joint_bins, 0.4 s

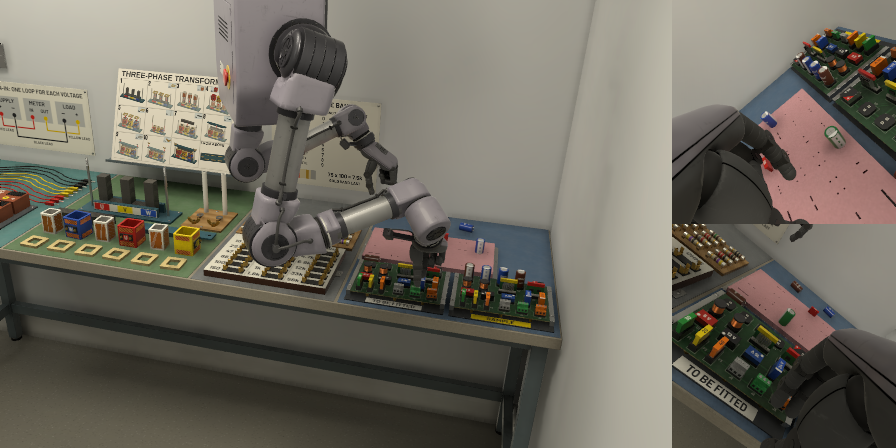R joints -20 3 126 36 -84 -55, 310 -184 112, 1 3 -100, 50 87 3, 26, tips 14 26 125, 22 67 125, 5 67 125, -11 40 66, -27 38 60. L joints -13 1 128 20 -83 -31, 369 214 157, 0 1 -100, -82 57 0, 21, tips 15 -22 124, 23 -71 126, 5 -43 74, -11 -40 66, -27 -37 59. Torso joints 608. Base. Camera -284 -1360 844, 29 86 -42, 95 -30 3

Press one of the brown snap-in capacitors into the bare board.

128 128 128 128 128 128 70 128 128 128 128 128 128 128 128 128 128 128 128 128 128 128 123 132 113 145 138 143 69 128 132 128 129 124 128 128 128 128 128 128 128 128 128 128 128 128 128 128
